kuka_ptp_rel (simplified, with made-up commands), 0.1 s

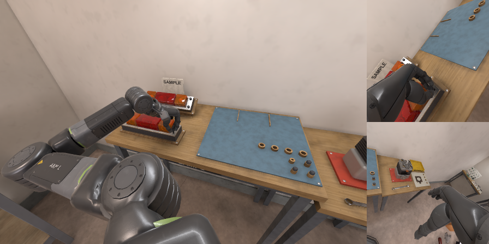R joints 122 26 -71 102 -95 107 -106, 431 -58 338, 0 0 -100, 100 0 0, 96, tips 15 -12 123, 21 106 124, 4 106 125, -13 107 122, -28 104 102. L joints 109 143 -91 127 77 -63 8, 174 580 71, 3 7 -100, -91 -40 -5, 7, tips 14 -32 124, 24 -55 125, 6 -54 126, -10 -41 60, -21 -40 54. Torso joints 247. Base. Head 69 36. Camera 62 84 485, 25 76 -60, 93 -36 -7

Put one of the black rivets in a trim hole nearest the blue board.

L: PTP_REL {A1 0.03, A2 0.14, A3 -0.44, A4 -0.02, A5 -0.24, A6 0.35, A7 -0.08}
L: GRIP(0.0)
